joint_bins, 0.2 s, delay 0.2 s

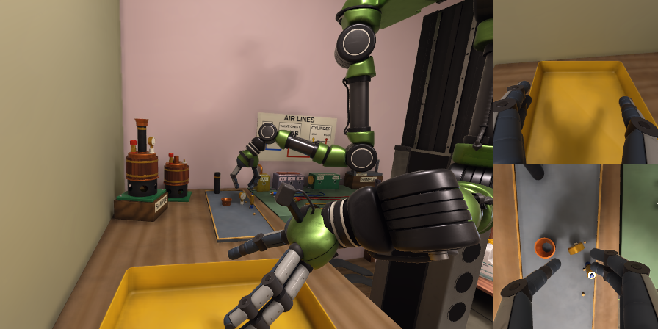R joints 30 -16 122 16 -67 139, 392 -397 98, 2 -21 -98, -99 -10 0, 43, tips 0 -31 146, 12 29 147, -12 29 147. L joints 24 -6 106 61 -85 38, 565 268 149, 81 -12 -58, -16 -99 -3, 126, tips 0 75 145, 12 -74 147, -12 -74 147. Torso joints 738. Base. Camera 640 551 361, -25 -95 -18, -97 25 6

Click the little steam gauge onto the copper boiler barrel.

130 128 118 131 137 123 71 128 132 128 128 124 128 128 124 128 128 128 128 128 128 128 255 128 128 128 128 128 128 128 128 128 128 128 128 128
